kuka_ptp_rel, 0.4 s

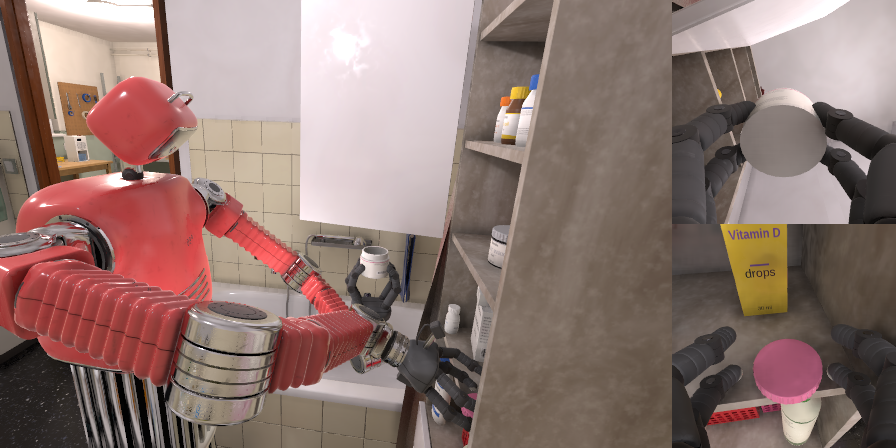R joints 93 19 -114 91 -164 71 19, 717 -85 34, 92 -11 -38, -12 -99 0, 76, tips 19 -46 147, 18 46 147, -18 46 146, -18 -46 147. L joints 50 18 -74 69 52 104 120, 515 106 179, 0 0 100, -98 -19 0, 41, tips 19 28 146, 18 -29 146, -18 -29 146, -18 29 146. Torso joints 458. Camera 521 -605 487, -13 95 -29, 99 14 4

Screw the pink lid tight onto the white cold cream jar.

R: PTP_REL {A1 0.00, A2 -0.80, A3 -0.95, A4 -2.38, A5 0.19, A6 -1.85, A7 0.47}
R: GRIP(56.6)
R: SET_thumb({thumb_x 0.0, thumb_y 5.7, thumb_z 0.0})
R: SET_index({index_x 0.0, index_y -7.1, index_z 0.0})
R: SET_middle({middle_x 0.0, middle_y -7.1, middle_z 0.0})
R: SET_ring({ring_x 0.0, ring_y 7.8, ring_z 0.0})
L: GRIP(26.6)
